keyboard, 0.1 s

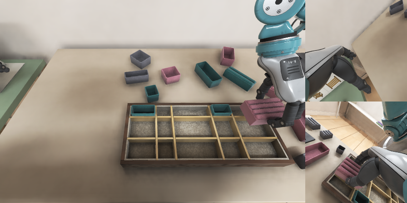R 286 289 190, 18 98 2, 11 0 -99, 53, tips 16 11 124, 21 79 125, 4 79 126. L -427 268 253, 0 100 0, 0 0 -100, 96, tips 15 12 123, 21 -106 124, 4 -106 125. Base. Head 0 54. Camera 393, 0 81 59, 100 0 0

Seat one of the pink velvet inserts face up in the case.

R> a1 f3 s4 e1 x15
